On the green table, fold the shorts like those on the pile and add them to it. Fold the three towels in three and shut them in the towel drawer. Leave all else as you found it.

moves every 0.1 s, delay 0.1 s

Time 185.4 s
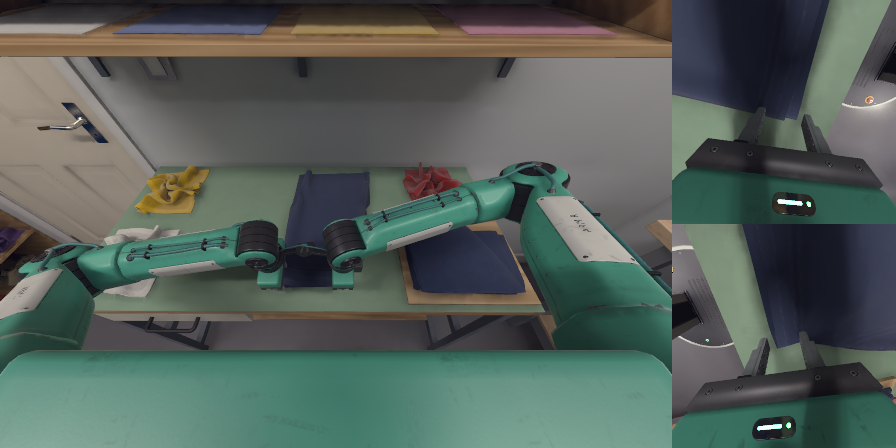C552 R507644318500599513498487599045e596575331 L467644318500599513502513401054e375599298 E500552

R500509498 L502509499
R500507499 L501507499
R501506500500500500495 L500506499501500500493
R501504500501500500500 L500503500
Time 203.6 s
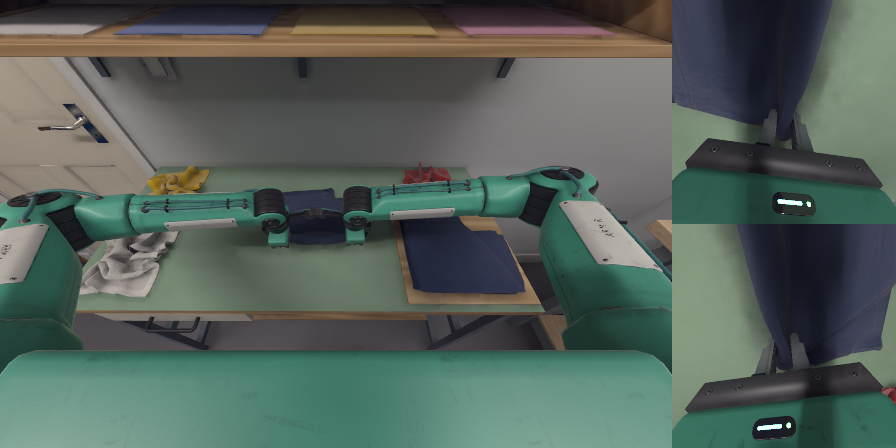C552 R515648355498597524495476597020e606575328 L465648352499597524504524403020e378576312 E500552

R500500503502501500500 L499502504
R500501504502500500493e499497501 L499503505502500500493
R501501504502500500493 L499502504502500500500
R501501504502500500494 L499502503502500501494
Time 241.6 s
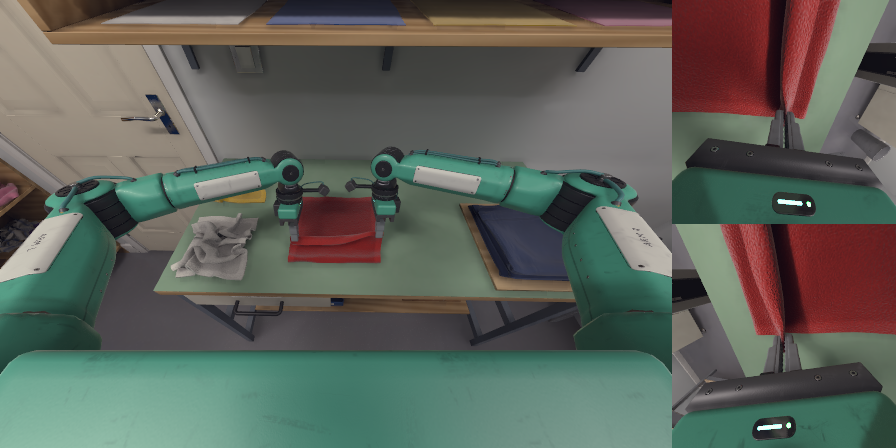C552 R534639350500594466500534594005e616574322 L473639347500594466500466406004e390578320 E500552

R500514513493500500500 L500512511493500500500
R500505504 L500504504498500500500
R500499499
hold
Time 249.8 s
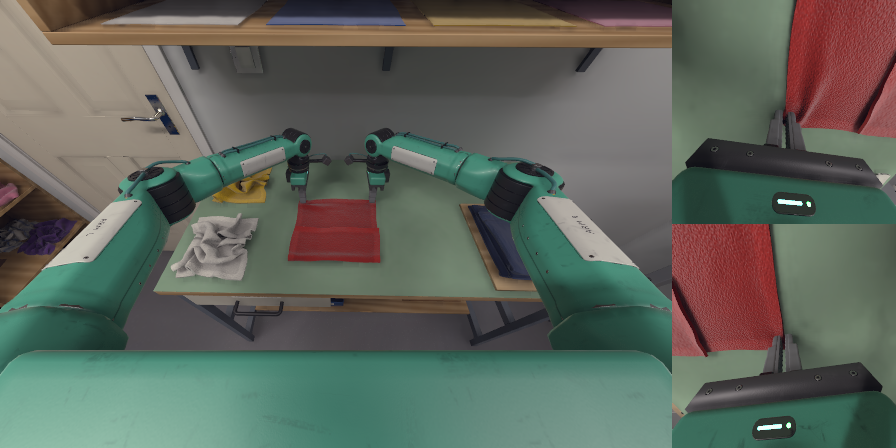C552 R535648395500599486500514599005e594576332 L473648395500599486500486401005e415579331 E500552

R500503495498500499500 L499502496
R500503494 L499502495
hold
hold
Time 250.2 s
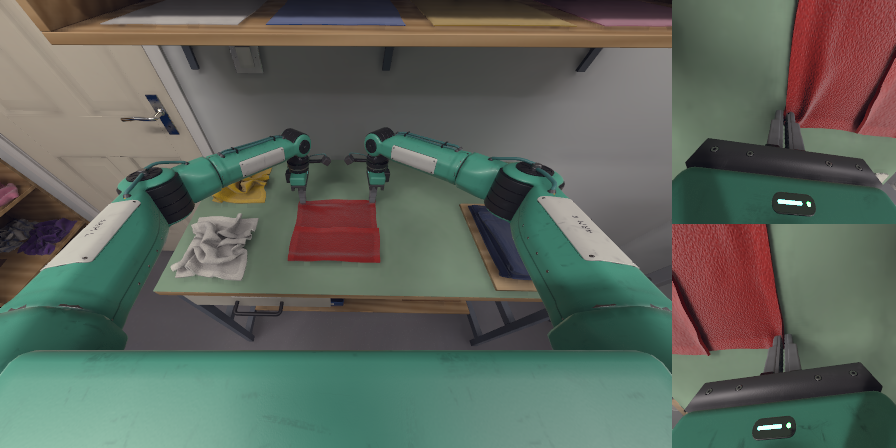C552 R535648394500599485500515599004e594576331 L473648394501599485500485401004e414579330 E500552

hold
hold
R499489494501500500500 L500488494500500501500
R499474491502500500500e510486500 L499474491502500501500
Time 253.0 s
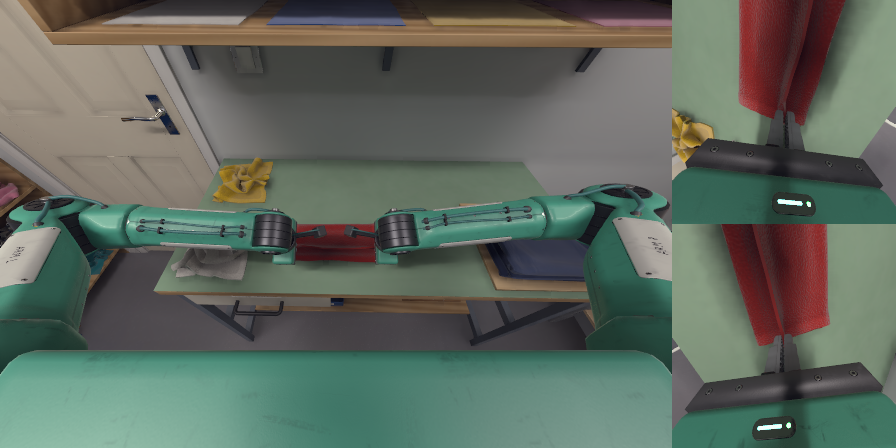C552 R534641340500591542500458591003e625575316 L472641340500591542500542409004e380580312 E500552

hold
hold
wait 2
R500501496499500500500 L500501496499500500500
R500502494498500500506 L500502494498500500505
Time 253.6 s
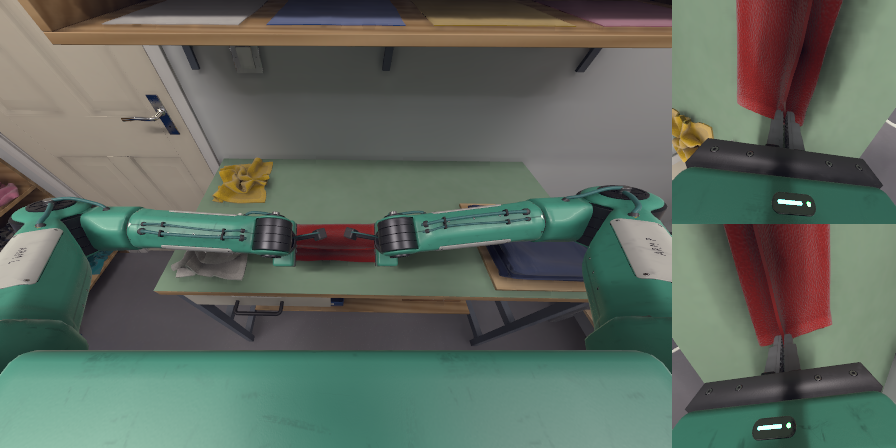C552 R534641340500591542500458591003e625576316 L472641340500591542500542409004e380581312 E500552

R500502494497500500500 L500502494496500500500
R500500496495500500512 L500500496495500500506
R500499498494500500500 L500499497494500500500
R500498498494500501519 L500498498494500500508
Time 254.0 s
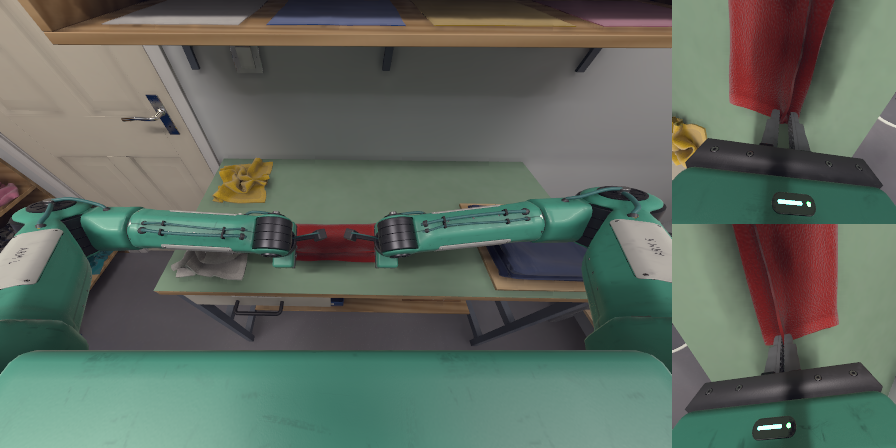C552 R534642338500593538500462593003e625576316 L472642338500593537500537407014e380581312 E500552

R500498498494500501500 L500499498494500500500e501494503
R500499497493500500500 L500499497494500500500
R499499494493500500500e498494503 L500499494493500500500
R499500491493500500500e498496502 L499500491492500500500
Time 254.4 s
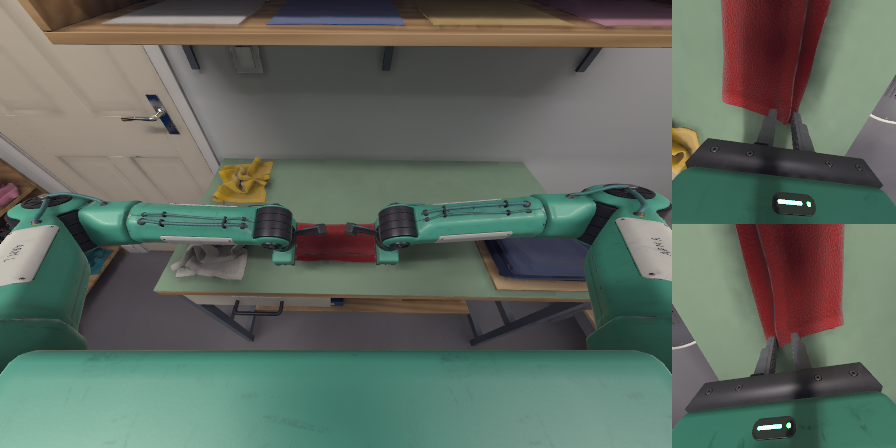C552 R534641338500596528500472596022e625575316 L472641337500596529500529404022e380579313 E500552

R499500486492500500500 L499500486492500500500
R500500483492500500500 L499500483492500500500
R499500482493500500500 L499500482492500500500
R499499483493500500506 L499499483493500500505
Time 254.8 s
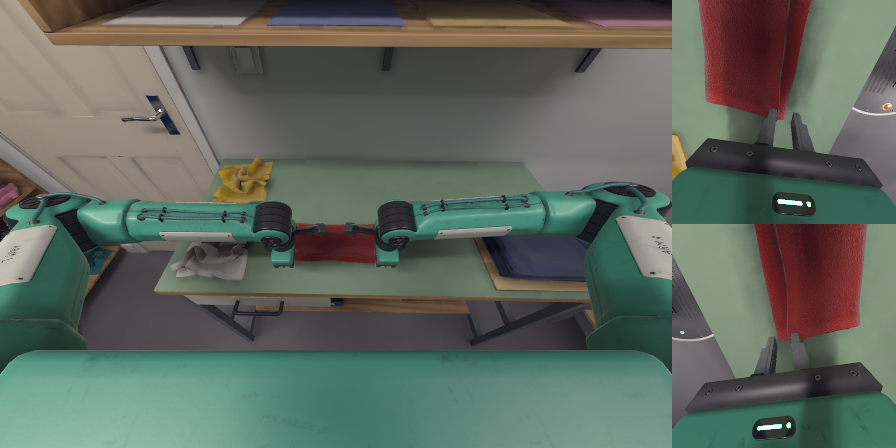C552 R533642332500598517500483598022e625574316 L472642332500598517500517402022e380579312 E500552

R499493486495500500500 L499493486
R500485489498500500505 L500485489498500500506
R500474491 L500474491
R500469493 L500469493
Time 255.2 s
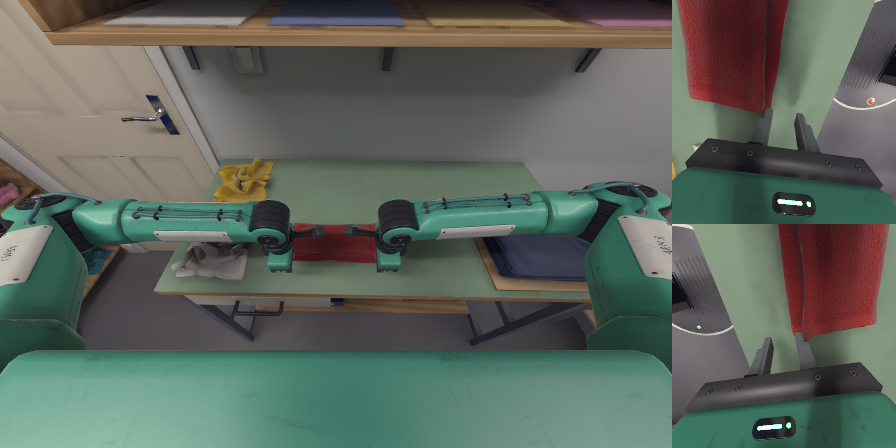C552 R533639327500599510500490599033e625574316 L471639326500599511500511401033e379578312 E500552

R500479495 L500478496
hold
R500499499 L500499499
hold
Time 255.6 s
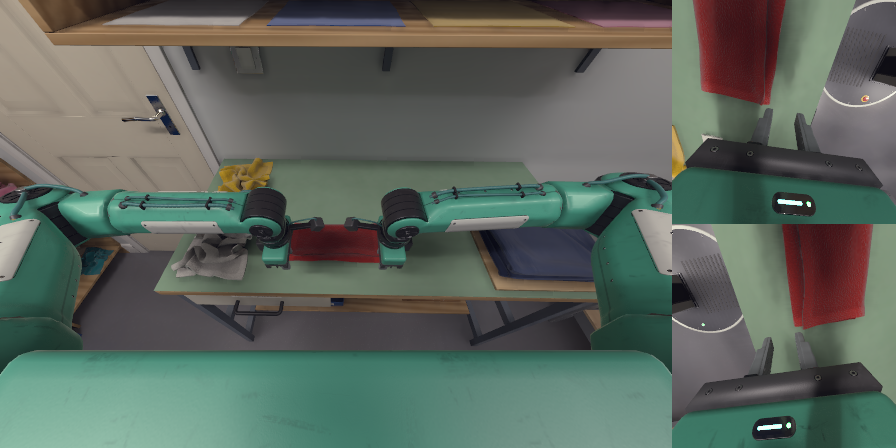C552 R533631325500599511500489599033e626570317 L471631325500599510500510401033e378574313 E500552

hold
R500499499
hold
R500500500e499495501 L500500499
Re499495500 Le501495500
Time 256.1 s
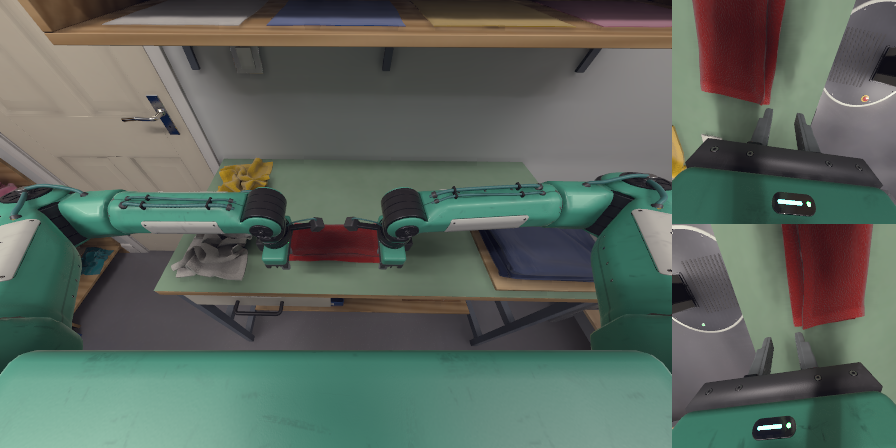C552 R533631325500599511500489599033e626570317 L471631325500599510500510401033e378574313 E500552

Re499495499 Le501493500
Re499495499 Le501493499
Re499493499 Le501493499
Re499493499 Le502493498
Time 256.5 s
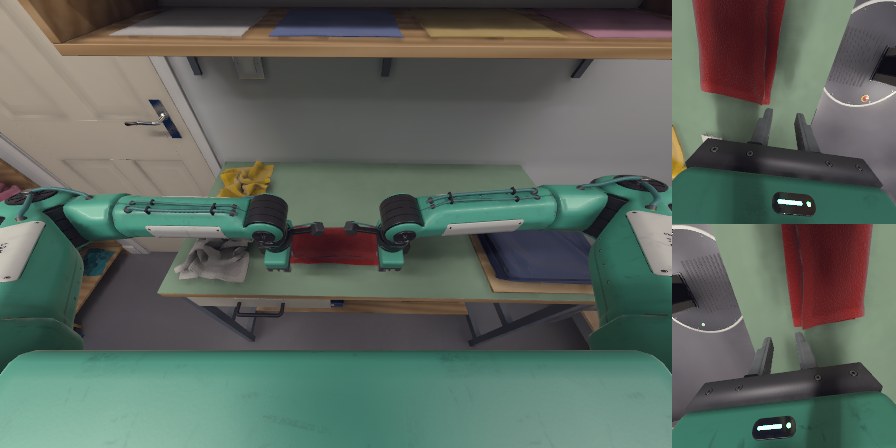C552 R533636325500599510500490599033e625572317 L471635325500599510500510401033e378576313 E500552

R500500499e499493498 L500500499e502492498
Re499492498 Le502491498
Re498491498 L500500499e502491498
Re498491498 Le502491497
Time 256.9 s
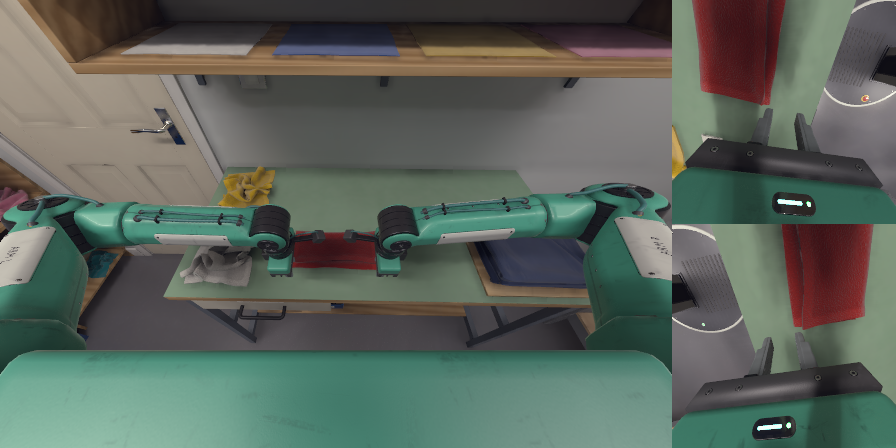C552 R533643325500599510500490599033e625576316 L471643325500599510500510401033e379580312 E500552

Re498490498 Le502490497
R500499499e498490498 Le502489498
Re498490498 L500499499e502489498
Re498491498 Le502491498
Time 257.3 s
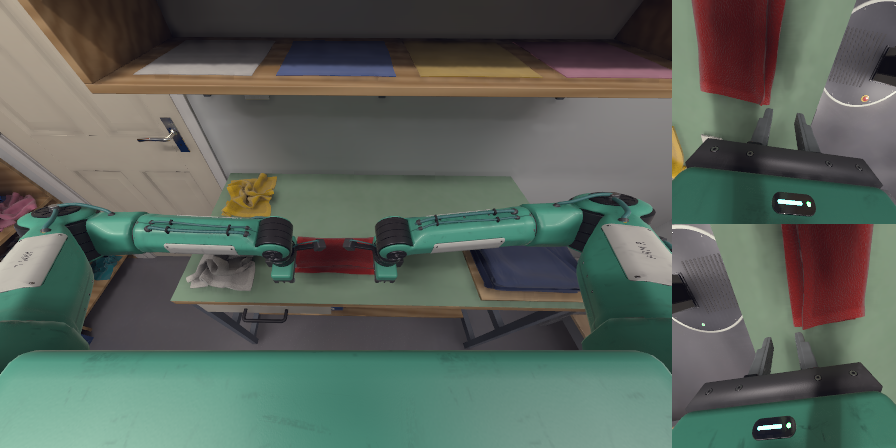C552 R533652325500599511500489599033e624580316 L471652325500599510500510401033e379585311 E500552

R500499499e499494499 Le502494499
Re499496499 L500499499e501496500
R500498499 L500498499
hold
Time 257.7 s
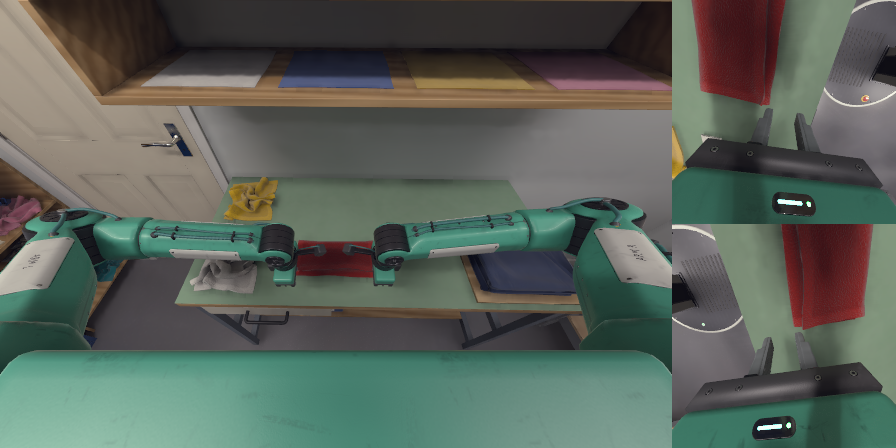C552 R533657325500599510500490599033e624583315 L471657325500599510500510401033e380587310 E500552

hold
hold
L492500482501500501500
L484502464502501501500
L480504458502501500500
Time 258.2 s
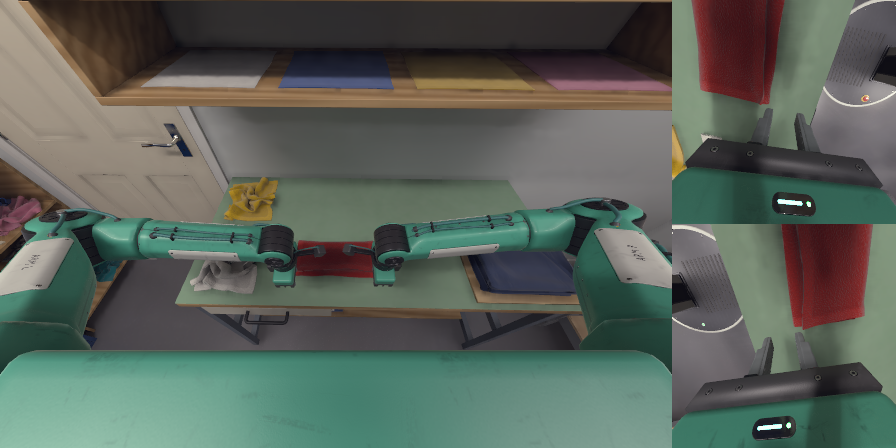C552 R533657325500599510500490599033e624582315 L470657322500599510500510401033e379586309 E500552

L481505461502500500500
L482508466502500500500
L483509471502500500500
L482512476506500501500
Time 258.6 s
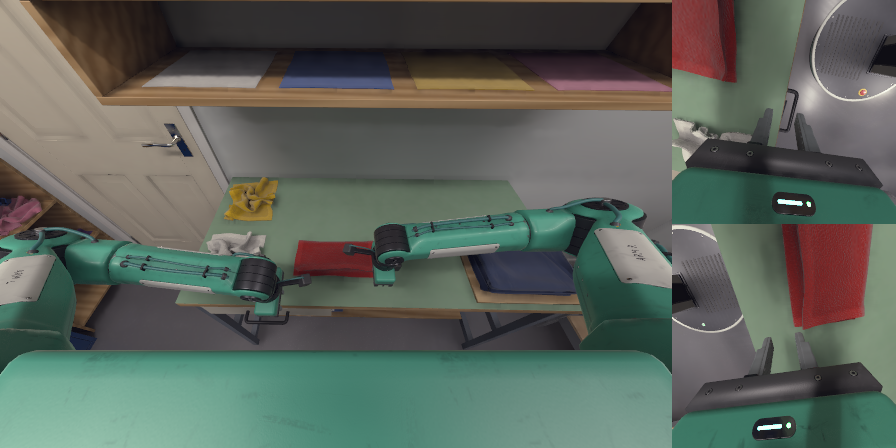C552 R533656325500599511500489599033e624582315 L462659306500599514499514401033e371589300 E500552

L482515479510500500500
L481519480511501500500
L481522482511500500500e488507475
L482525484512500500500
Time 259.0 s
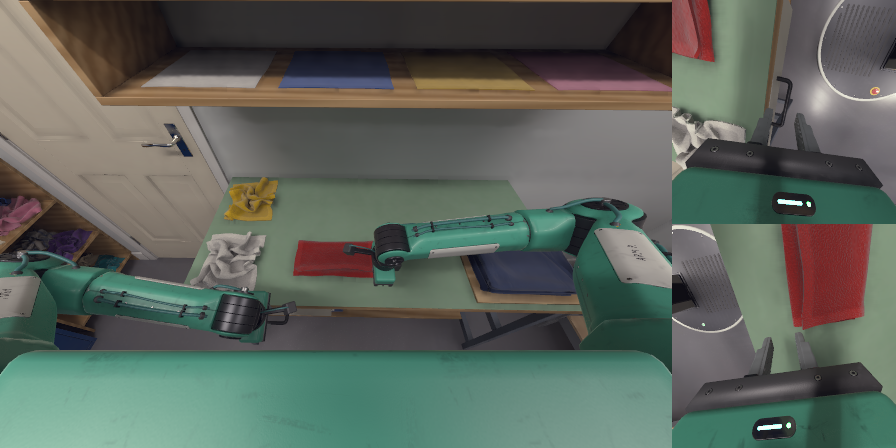C552 R533657325500599511500489599033e624582315 L454666297500597525499525403033e364593289 E500552

L484526488512500500500
L485526492512500500500
L487524495512500500500
L489521499512500500500
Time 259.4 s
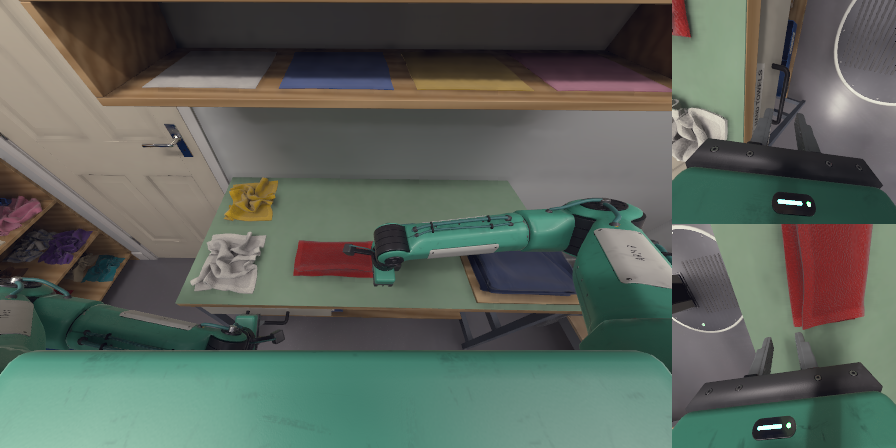C552 R533657325500599511500489599033e624582315 L447678292500591542499542409033e360597279 E500552

L490519502513500500500
L491518503513500500500
L492517503513500500500e504511494
L493516503513500500500
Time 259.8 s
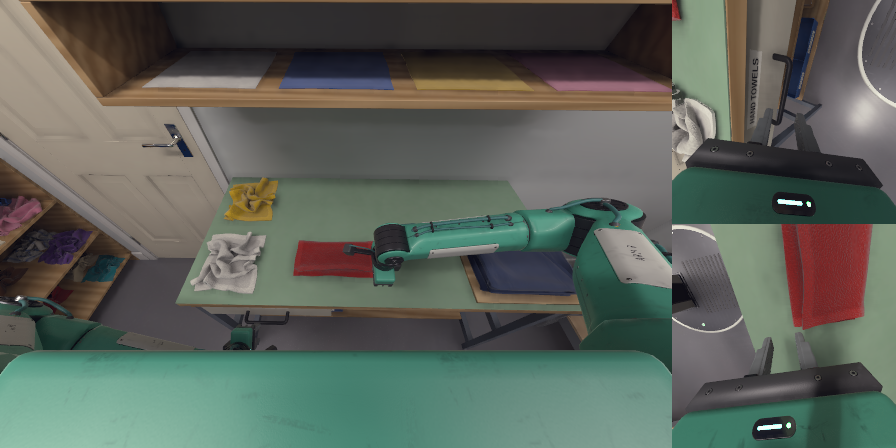C552 R533657325500599511500489599033e624582315 L443687292500582558499558418033e360602273 E500552

L494516504513501500500
L495515506513500500500
L496514506512500500500
L498508503508500500500
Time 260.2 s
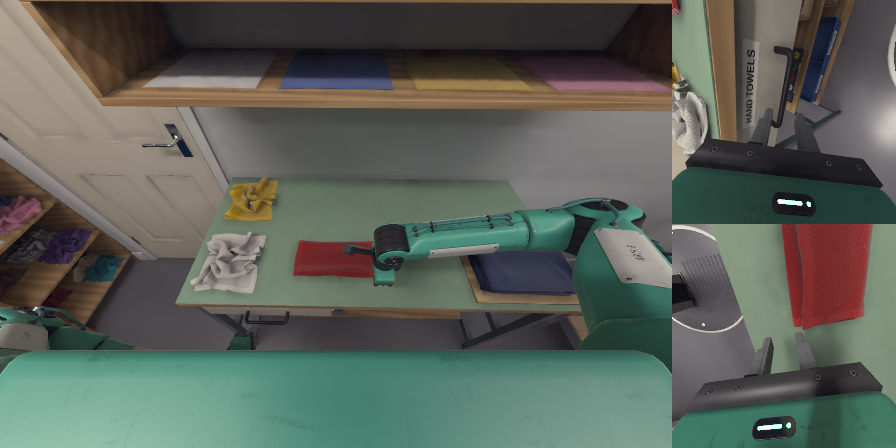C552 R533657325500599511500489599033e624582315 L440694295500569572499572431033e363607270 E500552

hold
hold
hold
L501505506
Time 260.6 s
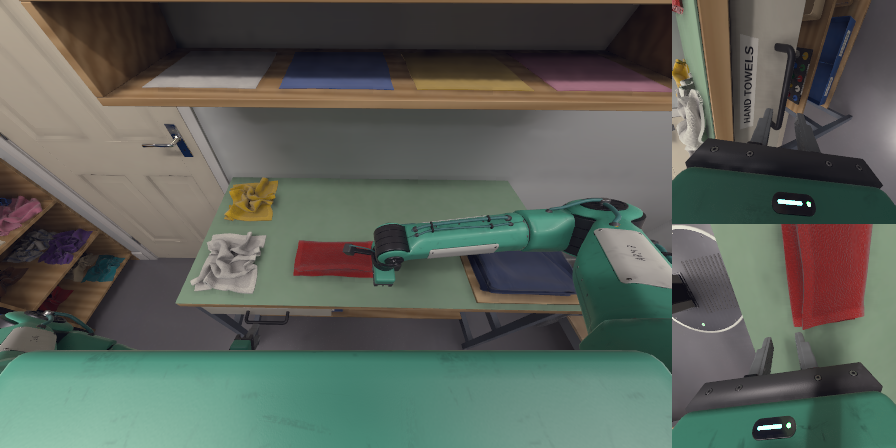C552 R533657325500599511500489599033e624582315 L439696296500564577499577436033e364610270 E500552

L502510513
L502512516
L502512516e507503510
L502512515e507502511
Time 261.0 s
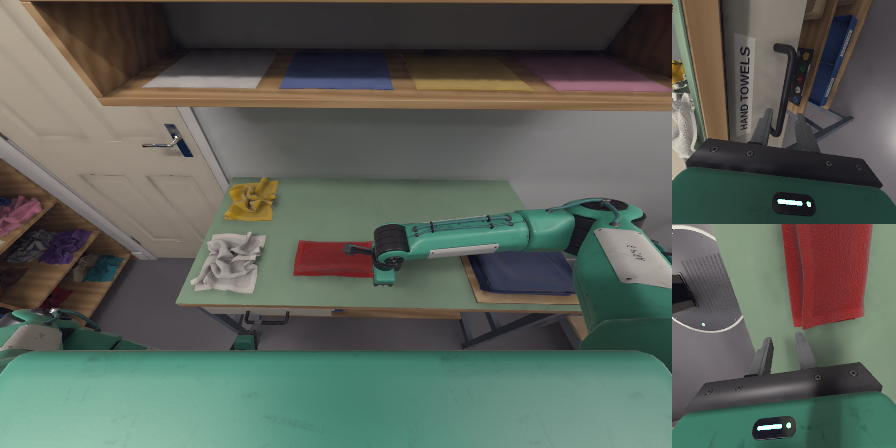C552 R533657325500599511500489599033e624582315 L440700300500564577499577436033e366611271 E500552

L502510514
L501506508
L500502502
hold
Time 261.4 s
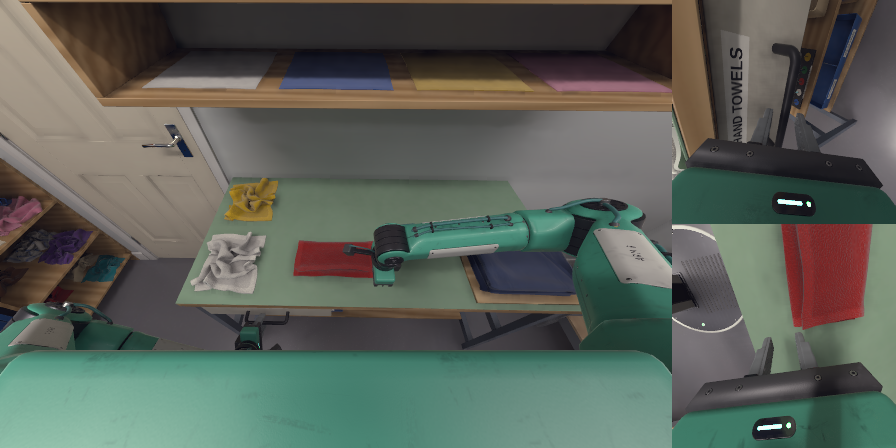C552 R533657325500599511500489599033e624583315 L440704306500564577499577436033e368612274 E500552

L500499499500500500492
hold
hold
hold
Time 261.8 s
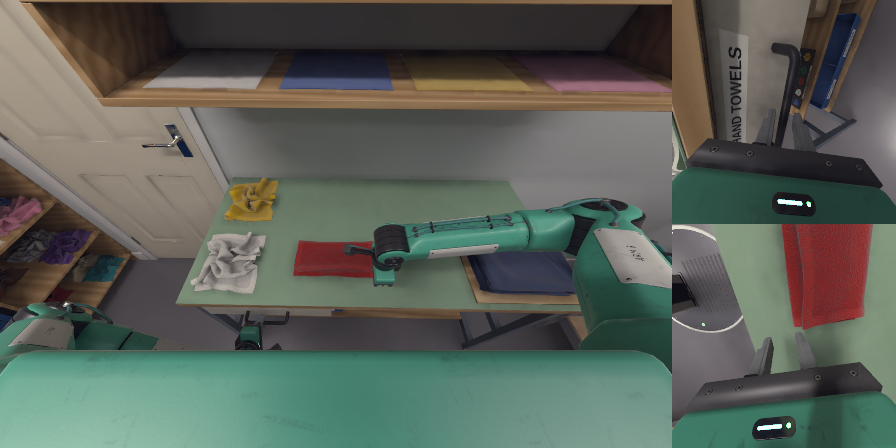C552 R533657325500599511500489599033e624583315 L440705306500564577499577436025e368612274 E500552

L500499499500500500492
hold
L500499500500500500492
hold
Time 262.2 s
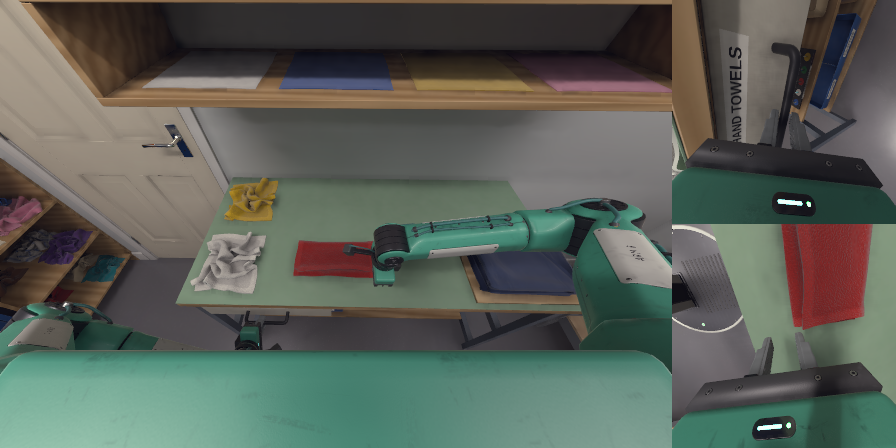C552 R533657325500599511500489599033e624583315 L440704306500564577499577436017e368612274 E500552

hold
L500501498500500500494
L500501498500500500494
L500501498500500500494
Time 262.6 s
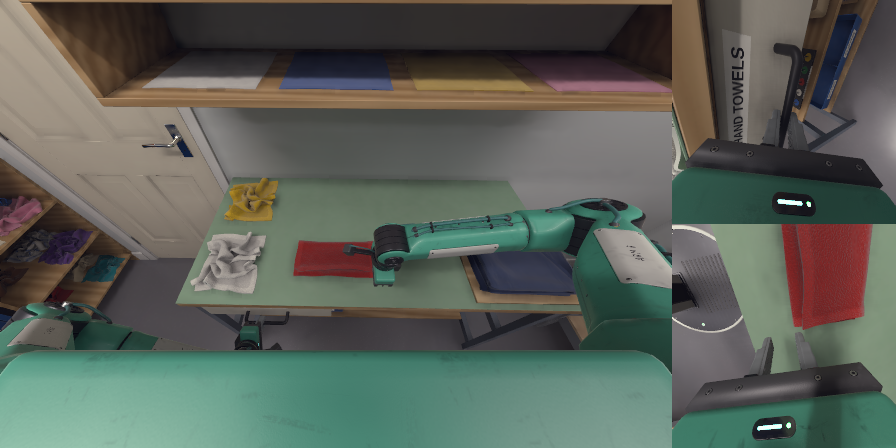C552 R533657325500599511500489599033e624583315 L440704306500564577500577436012e368612274 E500552

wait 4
L500501494
L500501490
L500501486
L500501484
L500501481
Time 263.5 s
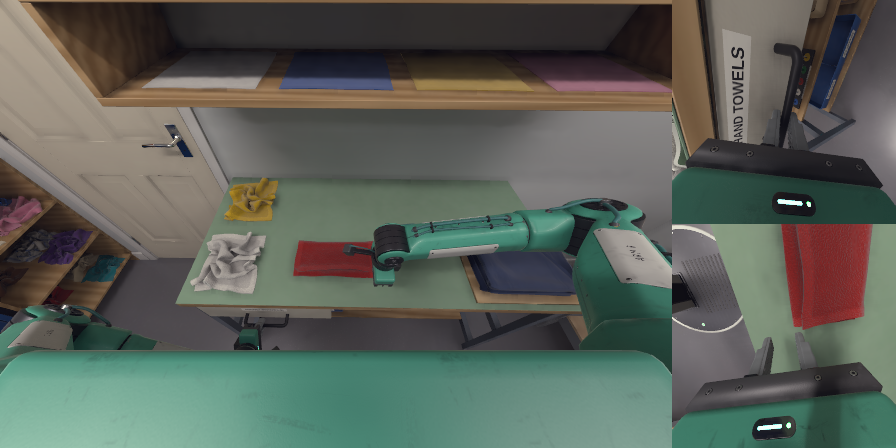C552 R533657325500599511500489599033e624583315 L440704304500563577500577437012e368612273 E500552

L500501478
L500501474e501505495
L500501471
L500501468
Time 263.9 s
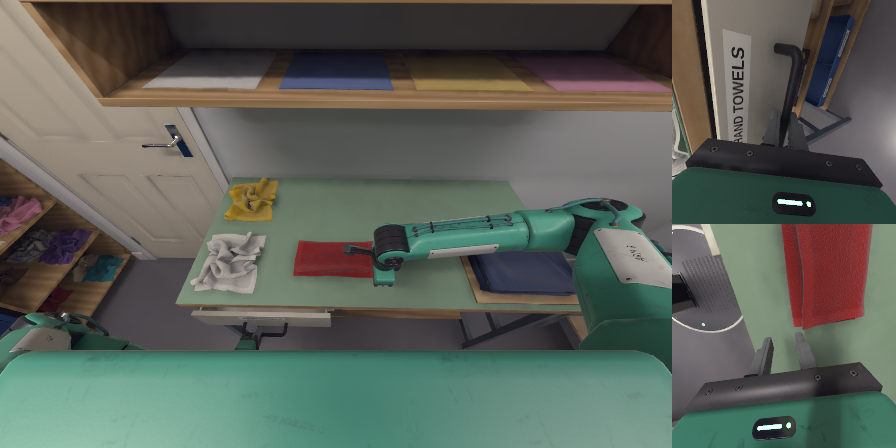C552 R533657325500599511500489599033e624582315 L440704296500563578500578437012e367614270 E500552

L500501465
L500501464
L500501463e502507490
L500501464
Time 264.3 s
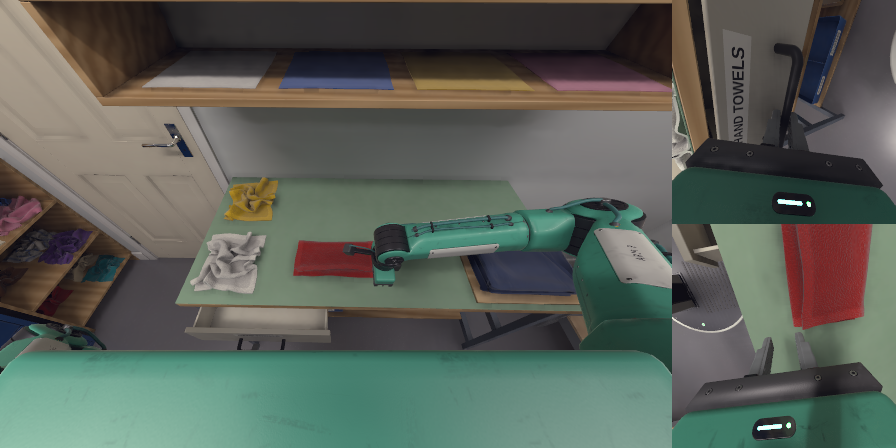C552 R533657325500599511500489599033e624582315 L440704283500563578500578437012e368617265 E500552

L500501465
L500501467e500506482
L500501468e498505478
L500501472e499504481
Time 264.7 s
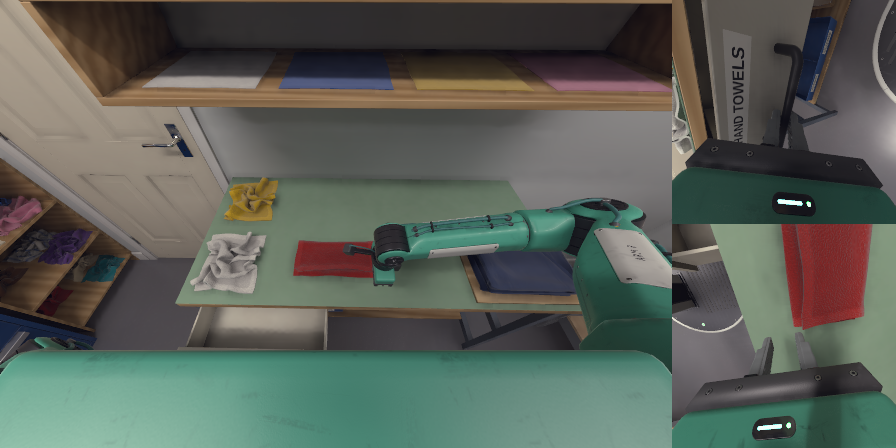C552 R533657325500599511500489599033e624582315 L440704269500563578500578437012e368620259 E500552

L500501476
L501501479
L501501482
L501501484
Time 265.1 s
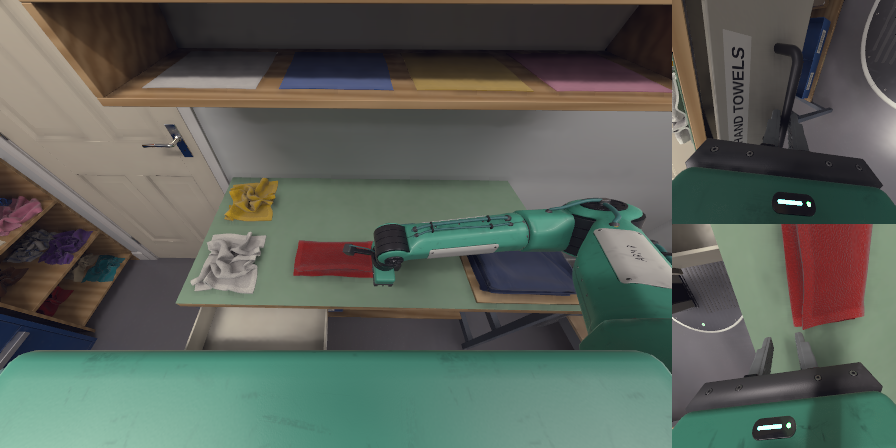C552 R533657325500599511500489599033e624583315 L440704260500563578500578437012e368622252 E500552

L501501487
L501501491
hold
hold
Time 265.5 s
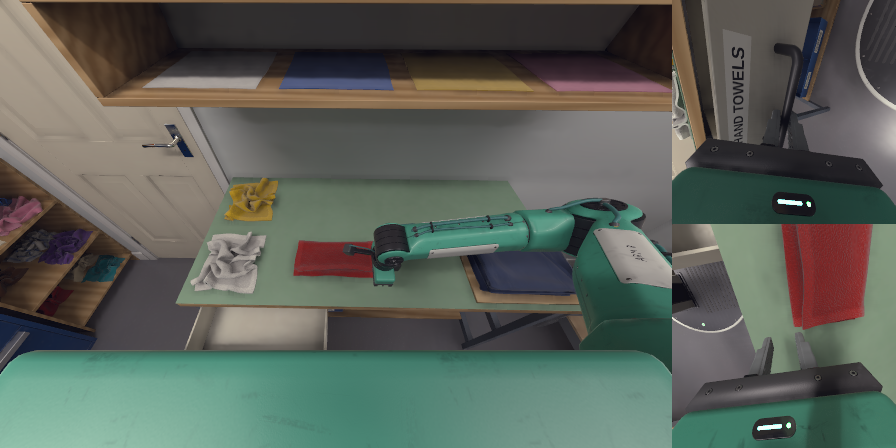C552 R533657325500599511500489599033e624583315 L440704256500563578500578437012e369623250 E500552

hold
L501501498499501501509
hold
L501501498499500500510
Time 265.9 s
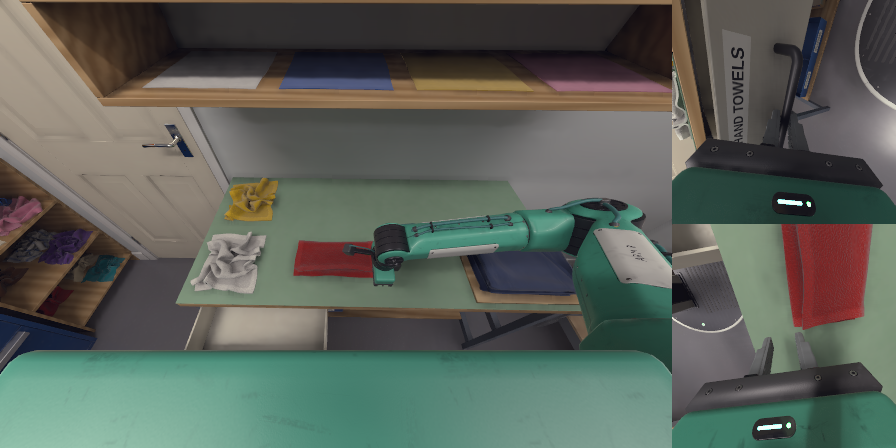C552 R533657325500599511500489599033e624583315 L440704256500563578499578437012e369623250 E500552

L501501498499500500500
hold
hold
L500499499500500500511
hold
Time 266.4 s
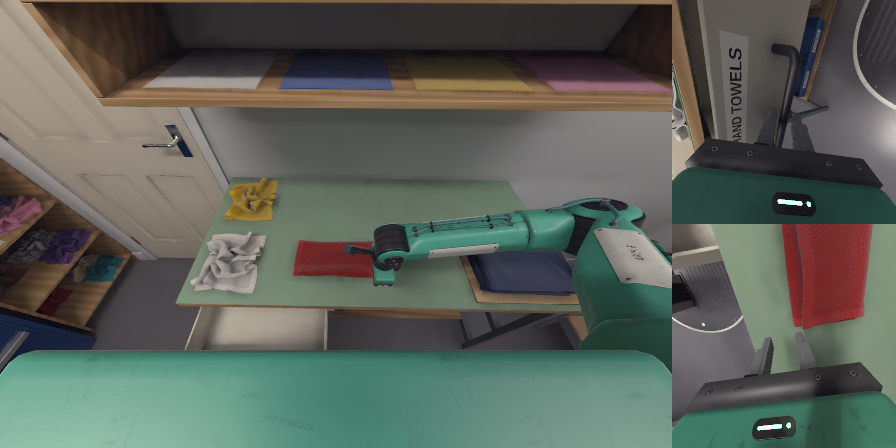C552 R533657325500599511500489599033e624582315 L440704255500564577499577436022e369623250 E500552

hold
hold
L500497495
L500493488501500500500e496498487
L499487483e493496481
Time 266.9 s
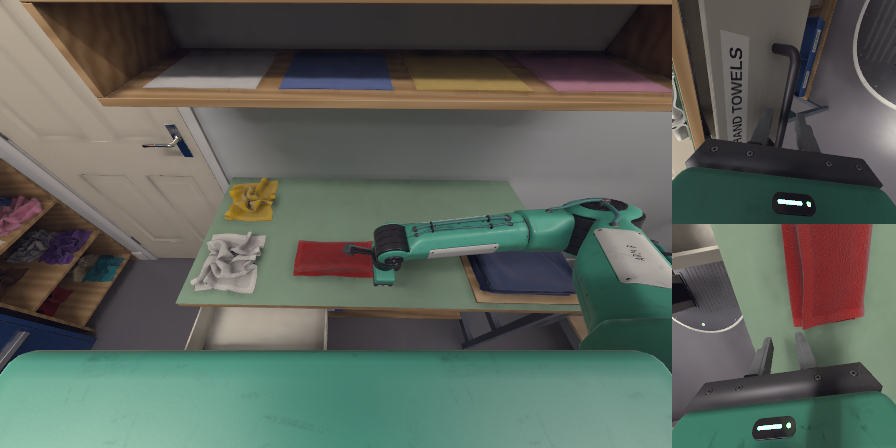C552 R533657325500599511500489599033e624582315 L440704255500564577499577436033e369623250 E500552

L498482481501500500500
L497478486502500500503
L497476494504500499500e490489487
L497473499504499499500e488486486
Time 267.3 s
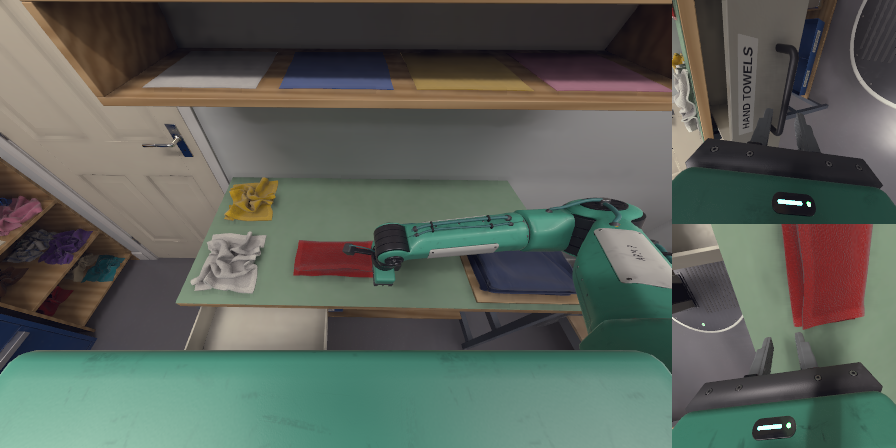C552 R533657326500599511500489599033e624582316 L439697248500563578499578437036e366620244 E500552

L496470502504499499500
L495467504505499499503
L494464506505499499500
L495471505
